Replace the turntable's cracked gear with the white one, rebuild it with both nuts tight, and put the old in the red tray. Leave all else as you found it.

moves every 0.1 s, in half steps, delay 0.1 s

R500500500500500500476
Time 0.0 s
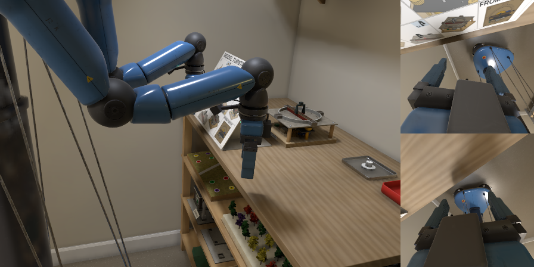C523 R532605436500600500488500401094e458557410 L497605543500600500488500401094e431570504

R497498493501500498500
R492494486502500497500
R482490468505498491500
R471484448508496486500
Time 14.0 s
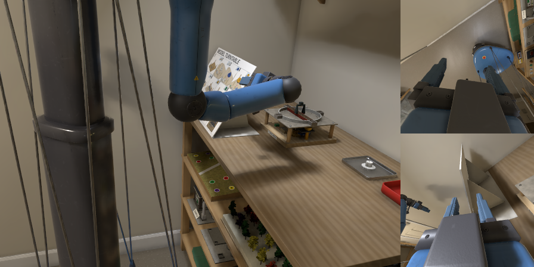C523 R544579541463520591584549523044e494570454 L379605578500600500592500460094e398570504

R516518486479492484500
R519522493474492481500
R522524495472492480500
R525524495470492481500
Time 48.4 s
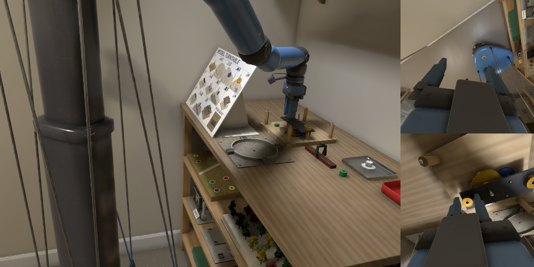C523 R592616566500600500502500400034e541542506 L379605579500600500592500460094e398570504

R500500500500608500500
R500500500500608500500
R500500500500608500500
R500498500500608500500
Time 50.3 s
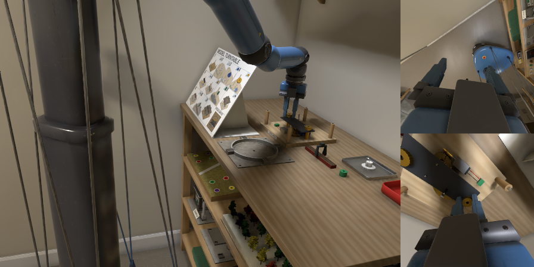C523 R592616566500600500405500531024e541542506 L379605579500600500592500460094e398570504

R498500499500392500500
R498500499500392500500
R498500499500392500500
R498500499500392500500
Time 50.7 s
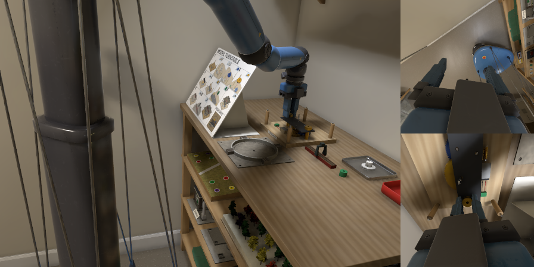C523 R592616566500600500412500452024e541542506 L379605579500600500592500460094e398570504

R498500499500392500500
R498500499500392500500
R498500499500390500500
R498500499500390500500
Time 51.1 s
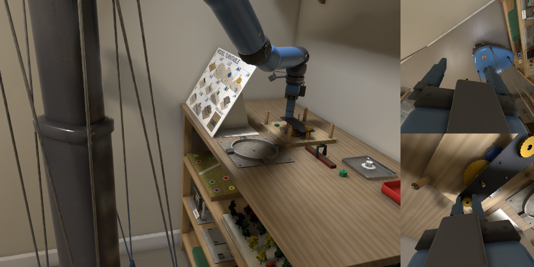C523 R592616566500600500476500403024e541542506 L379605579500600500592500460094e398570504

R498500499500392500500
R498500499500392500500
R498500499500392500500
R498500499500392500500
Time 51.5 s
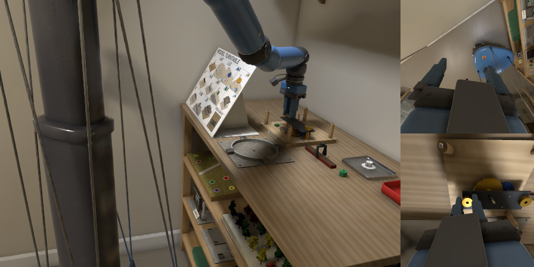C523 R592616566500600500555500417024e541542506 L379605579500600500592500460094e398570504

R498500499499390502500
R498500499499390502500
R498500499500392500500
R498500499500392500500
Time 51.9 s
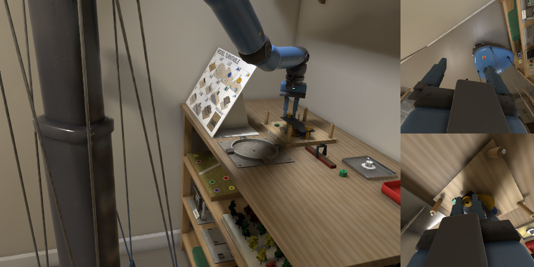C523 R592616566500600500599500484024e541542506 L379605579500600500592500460094e398570504

R498500499500392500500
R498500499500392500500
R498498499500390500500
R498498499500390500500
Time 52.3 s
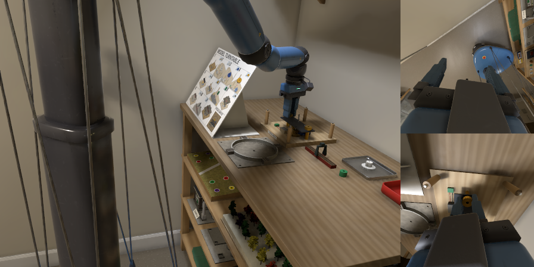C523 R592616566500600500579500562024e541542506 L379605579500600500592500460094e398570504

R498498499500392500500
R498498499500392500500
R498498499500392500500
R498498499500392500500
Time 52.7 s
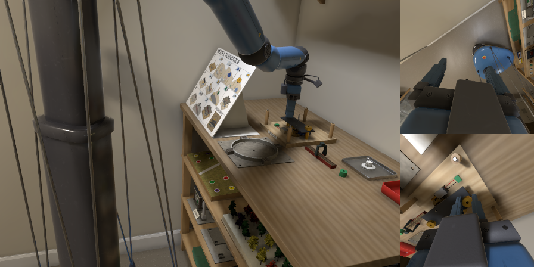C523 R592616566500600500507500600024e541543506 L380605579500600500592500460094e398570504

R498498499500398500510
R500498500500436500500
hold
hold
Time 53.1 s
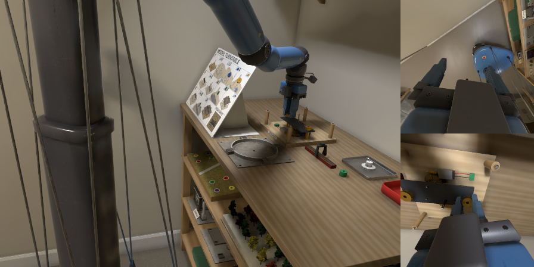C523 R592616566500600500443500582024e541543506 L380605579500600500592500460094e398570504

R500500500500508500500
R500500500500546500500
R501500498500586500500
R501500498500604500500
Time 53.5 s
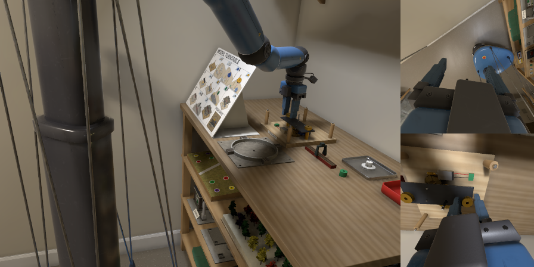C523 R592616566500600500455500589034e541543506 L379605579500600500592500460094e398570504

R500498500500608500500
R500498500500608500500
R498498499500608500500
R500500500500608500500
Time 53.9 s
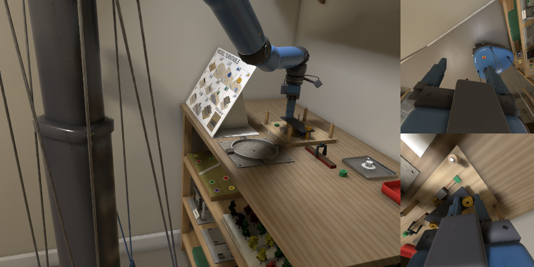C523 R592616566500600500533500594034e541543506 L379605579500600500592500460094e398570504

R500500500500608500500
R500500500500608500500
R498500499500608500500
R500498500500610500500
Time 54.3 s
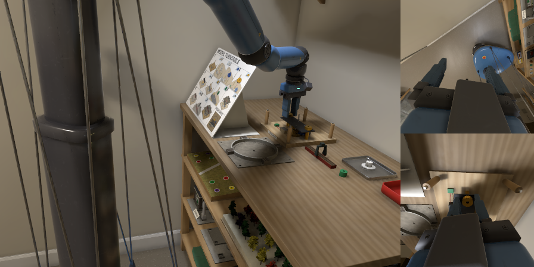C523 R592616566500600500592500540034e541543506 L379605579500600500592500460094e398570504

R500498500500608500500
R500500500500608500500
R500500500500608500500
R500498500500608500500
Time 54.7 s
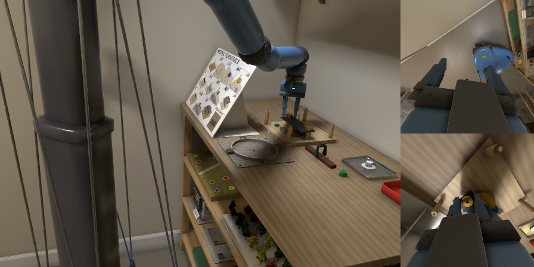C523 R592616566500600500591500459034e541542506 L379605579500600500592500460094e398570504

R500498500500608500500
R500500500502608501500
R500500500502608501500
R498500499500608500500
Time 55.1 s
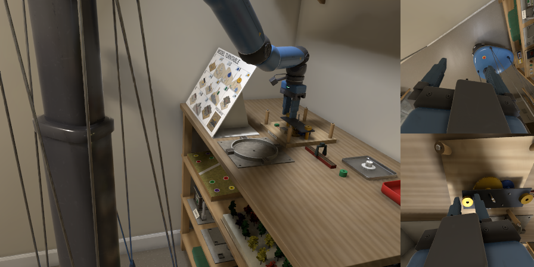C523 R592616566500600500532500405034e541542506 L379605579500600500592500460094e398570504

R500500500500608500500
R500500500500608500500
R501498498500608500500
R500498500500608500500
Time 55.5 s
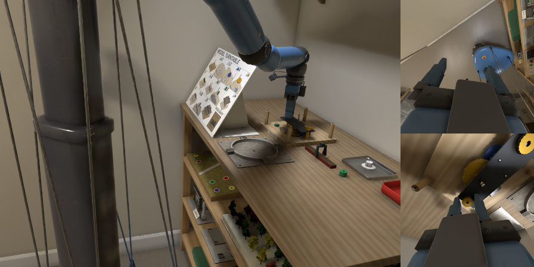C523 R592616566500600500452500412034e541542506 L379605579500600500592500460094e398570504

R500500500500608500500
R500500500500608500500
R498500499500608500500
R498500499500608500500
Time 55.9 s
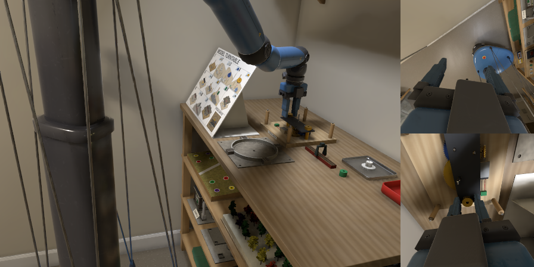C523 R592616566500600500403500475034e541542506 L379605579500600500592500460094e398570504

R500500500500602500466
R500498500500566500500
R500498500500524500500
hold
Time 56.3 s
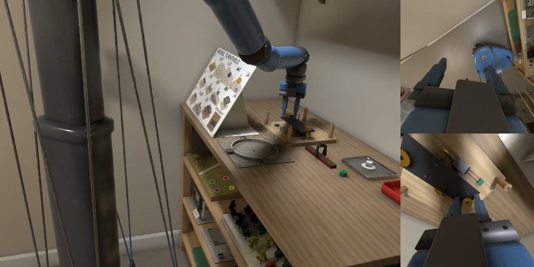C523 R592616566500600500409500543034e541543506 L379605579500600500592500460094e398570504

hold
R500500500500500500500
hold
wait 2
R500500500500454500500
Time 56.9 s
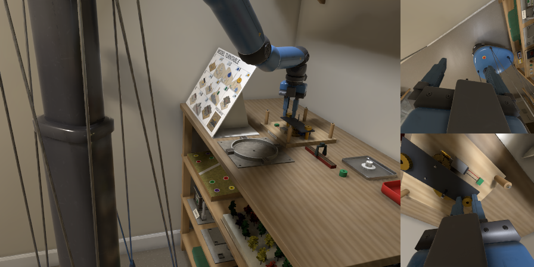C523 R592616566500600500410500544024e541542506 L379605579500600500592500460094e398570504

R500500500500408500500
R500500500500392500500
R500500500500392500500
R500500500500392500500
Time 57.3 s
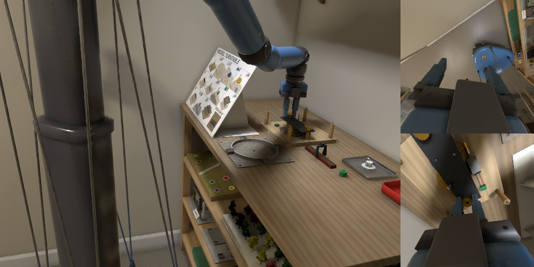C523 R592616566500600500400500491024e541542506 L379605578500600500592500460094e398570504

R500500500500392500500
R498500499500392500500
R498500499500392500500
R498500499500392500500
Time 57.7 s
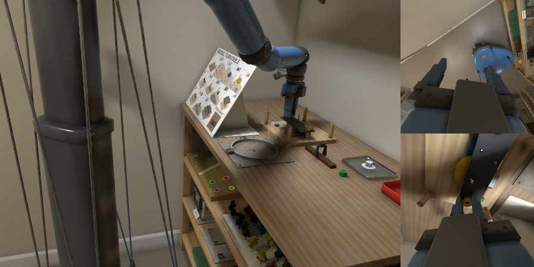C523 R592616566500600500439500421024e541542506 L379605579500600500592500460094e398570504

R498500499500392500500
R498500499500390500500
R498498499500390500500
R498498499500392500500
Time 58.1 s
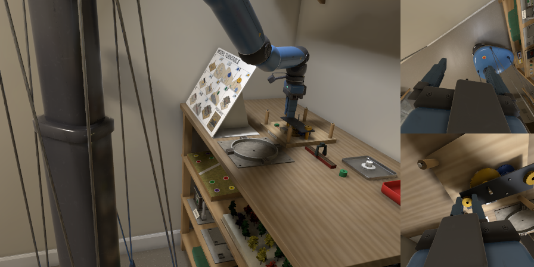C523 R592616566500600500517500401024e541542506 L379605579500600500592500460094e398570504

R498498499500392500500
R498498499500392500500
R498498499500392500500
R498498499500392500500
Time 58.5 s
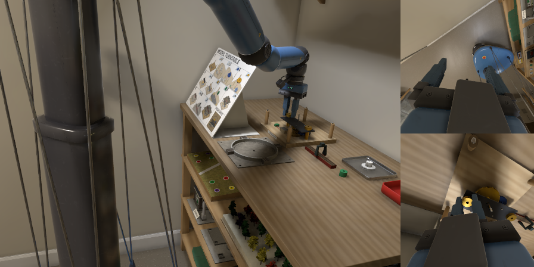C523 R592616566500600500584500446024e541543506 L380605579500600500592500460094e398570504

R498498499500392500500
R498498499500390500500
R499498497499390502500
R499498497500392500500
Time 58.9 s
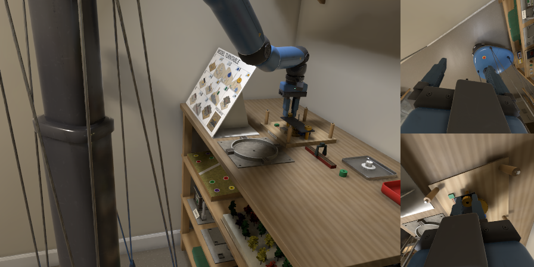C523 R592616566500600500597500525024e541543506 L379605579500600500592500460094e398570504

R499498497500392500500
R498498499498392499500
R498498499500392500500
R500498500500390500500
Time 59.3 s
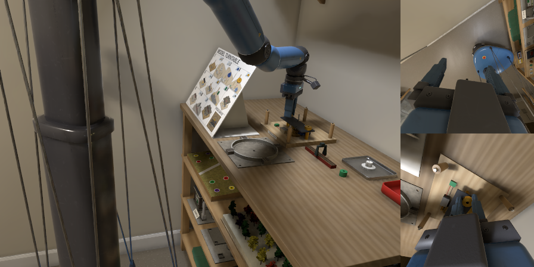C523 R592616566500600500547500588024e540543506 L379605579500600500592500460094e398570504

R501498498500390500500
R501498498500392500500
R500498500500400500510
R500498500500438500500
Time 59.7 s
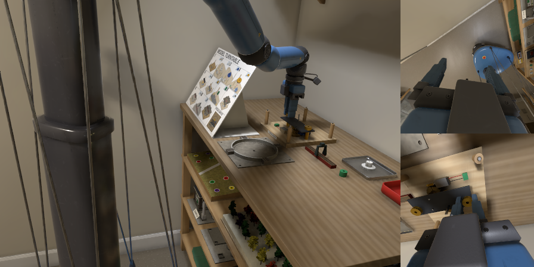C523 R592616566500600500467500594024e541543506 L379605579500600500592500460094e398570504

R500498500500478500500
hold
hold
hold
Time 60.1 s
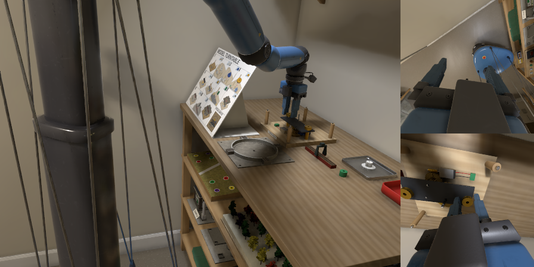C523 R592616566500600500442500581034e541543506 L379605579500600500592500460094e398570504

R500500500500508500500
R500500500500546500500
R498500499500586500500
R499500497500604500500
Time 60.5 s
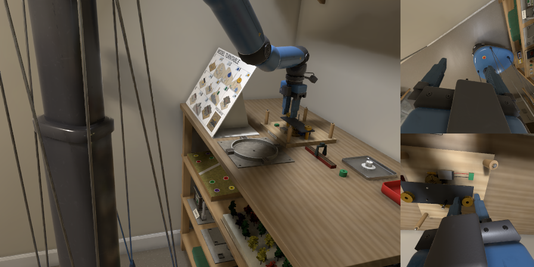C523 R592616566500600500455500589034e541543506 L379605579500600500592500460094e398570504

R500500500500608500500
R500500500500608500500
R500500500500608500500
R500500500500608500500
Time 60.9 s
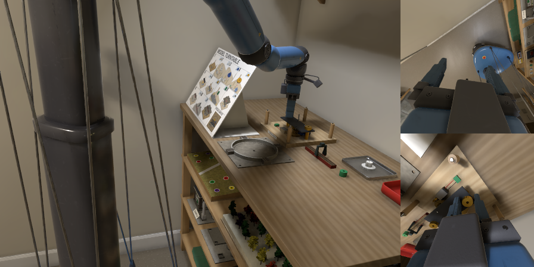C523 R592616566500600500533500594034e541543506 L379605579500600500592500460094e398570504

R500498500500608500500
R498498499500608500500
R498500499500608500500
R500500500500608500500
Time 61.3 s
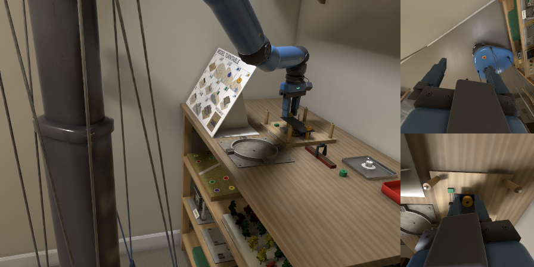C523 R592616566500600500592500540034e541543506 L379605579500600500592500460094e398570504

R500500500500608500500
R500500500500608500500
R500500500500608500500
R500498500500610500500
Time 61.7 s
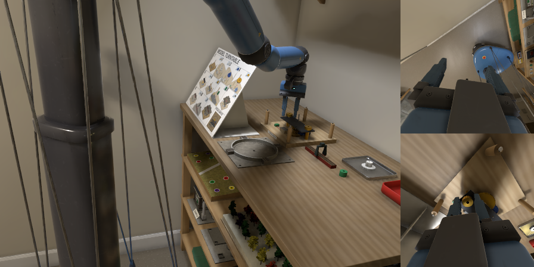C523 R591616566500600500592500460034e541542506 L379605579500600500592500460094e398570504

R500498500500608500500
R500500500502608501500
R500500500502608501500
R501500498500608500500
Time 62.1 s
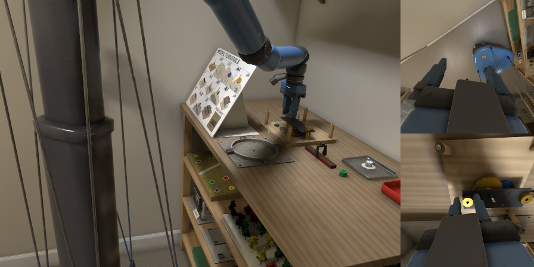C523 R592616566500600500532500405034e541542506 L379605579500600500592500460094e398570504

R501500498500608500500
R498500499500608500500
R498500499500608500500
R500500500500608500500
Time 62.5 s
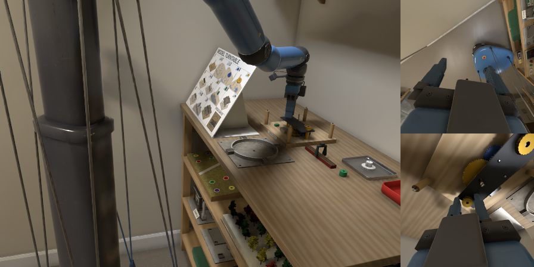C523 R592616566500600500452500412034e541543506 L379605579500600500592500460094e398570504

R500500500500608500500
R500498500500608500500
R500498500500608500500
R500500500500608500500
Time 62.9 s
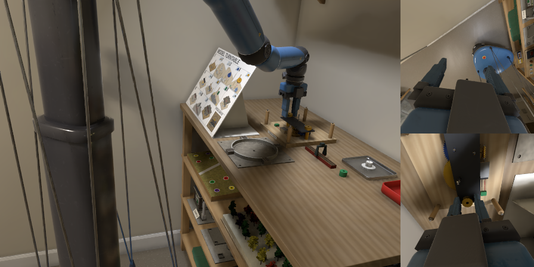C523 R592616566500600500403500475034e541543506 L379605579500600500592500460094e398570504

R500500500500602500467
R500500500500566500500
R500500500500524500500
R498498499500504500500
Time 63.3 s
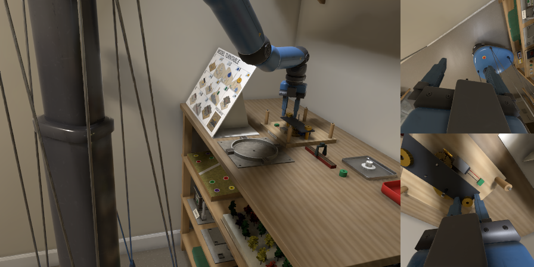C523 R592616566500600500409500542034e541542506 L379605579500600500592500460094e398570504

hold
hold
hold
hold
hold
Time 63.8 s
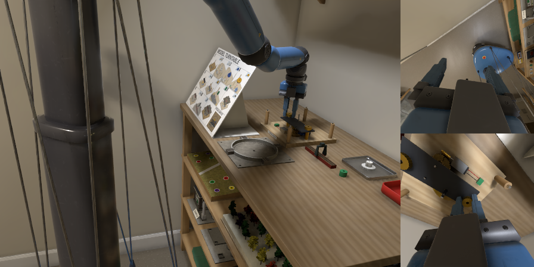C523 R592616566500600500410500544023e541543506 L380605579500600500592500460094e398570504

R500498500500456500500
R500498500500412500500
R500498500500396500500
R500498500500396500500
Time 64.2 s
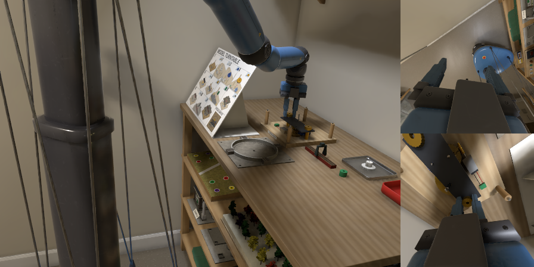C523 R592616566500600500400500503023e541542506 L379605579500600500592500460094e398570504

R498498499500394500500
R498498499500394500500
R498498499500394500500
R498498499500394500500
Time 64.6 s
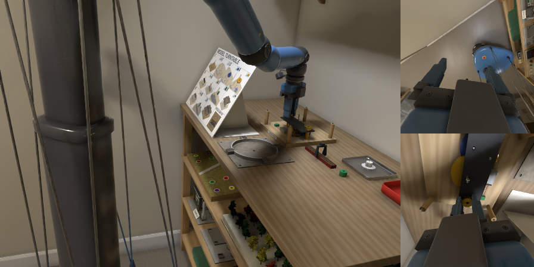C523 R592616566500600500428500430023e541543506 L380605579500600500592500460094e398570504

R498498499500394500500
R498498499500396500500
R500500500500396500500
R500500500500394500500
